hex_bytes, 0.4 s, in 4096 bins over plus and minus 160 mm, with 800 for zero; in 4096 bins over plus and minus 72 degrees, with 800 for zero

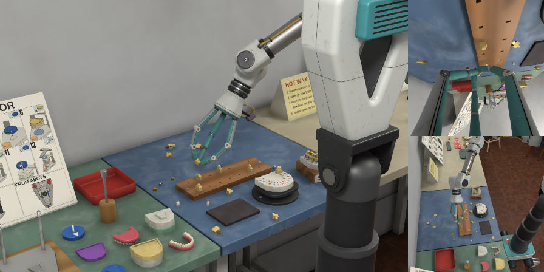R -20 808 1609, -50 81 -31, 3 -34 -94, 1, tips 0 0 197, 10 5 199, -10 1 198. Base. Camera 869, 0 42 91, 100 1 0

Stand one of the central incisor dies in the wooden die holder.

A768BD8226CF8AAA8AFFF800800800800800800800800800800800800
